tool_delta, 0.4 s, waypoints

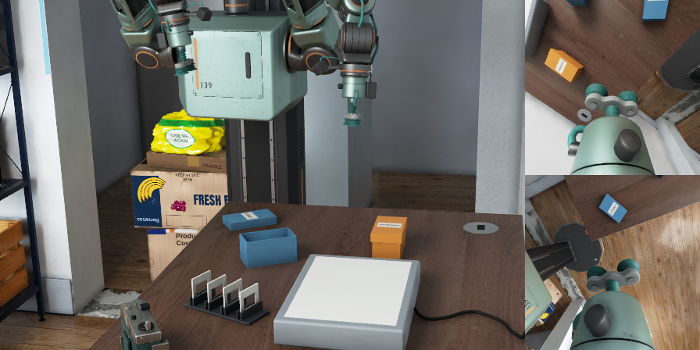R -183 316 1959, 15 99 -3, -33 2 -94, 40. L 182 434 1882, -8 98 -18, -13 17 98, 40. Camera 1386, -1 28 96, 100 3 0

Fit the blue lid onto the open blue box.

R500500500 L600549545509505555500
